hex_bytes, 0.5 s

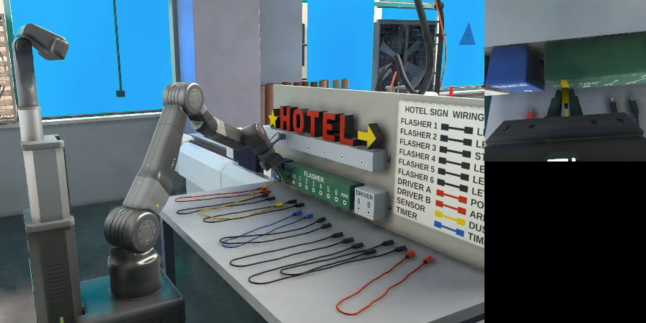R 153 453 1757, 51 82 26, 45 0 -89, 12. Base. Camera 1383, 0 21 98, 100 2 0

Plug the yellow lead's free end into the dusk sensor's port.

7FB7FD7FA800800800BFF7FA7FE801
